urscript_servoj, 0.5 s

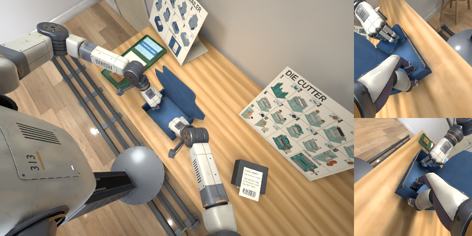R joints 54 42 -89 101 83 -44 -42, 416 -76 45, 0 -3 -100, -4 100 -3, 17, tips 16 33 123, 23 65 125, 7 66 124, -10 43 56, -22 42 51. L joints 49 46 -84 102 73 -50 -36, 414 128 28, 0 17 -99, -3 99 17, 3, tips 16 -31 125, 22 -49 121, 7 -49 123, -10 -43 54, -22 -41 51. Torso joints 800. Base. Camera 345 -238 798, 15 28 -95, 77 -64 -7
servoj([0.9456, 0.7325, -1.5537, 1.7573, 1.4427, -0.7680, -0.7358]) # right
rq_move(210) # right
set_thumb([0.016, 0.033, 0.123]) # right
set_index([0.023, 0.065, 0.125]) # right
set_middle([0.007, 0.066, 0.124]) # right
set_ring([-0.010, 0.043, 0.056]) # right
set_little([-0.022, 0.042, 0.051]) # right
servoj([0.8608, 0.7965, -1.4715, 1.7872, 1.2698, -0.8762, -0.6305]) # left
rq_move(246) # left
set_thumb([0.016, -0.031, 0.125]) # left
set_index([0.022, -0.049, 0.121]) # left
set_middle([0.007, -0.049, 0.123]) # left
set_ring([-0.010, -0.043, 0.054]) # left
set_little([-0.022, -0.041, 0.051]) # left
set_torso([0.800])
set_base([0.000, 0.000, 0.0000])

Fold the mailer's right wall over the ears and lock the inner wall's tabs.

servoj([0.9549, 0.7214, -1.5574, 1.7392, 1.4446, -0.7880, -0.7377]) # right
rq_move(254) # right
set_thumb([0.016, 0.045, 0.119]) # right
set_index([0.022, 0.055, 0.122]) # right
set_middle([0.006, 0.057, 0.121]) # right
set_ring([-0.011, 0.043, 0.056]) # right
set_little([-0.021, 0.041, 0.052]) # right
servoj([0.8413, 0.7896, -1.4761, 1.7495, 1.2976, -0.8544, -0.6656]) # left
rq_move(255) # left
set_thumb([0.019, -0.069, 0.107]) # left
set_index([0.021, -0.044, 0.119]) # left
set_middle([0.005, -0.038, 0.117]) # left
set_ring([-0.011, -0.043, 0.056]) # left
set_little([-0.021, -0.041, 0.051]) # left
set_torso([0.799])
set_base([0.000, 0.000, 0.0002])
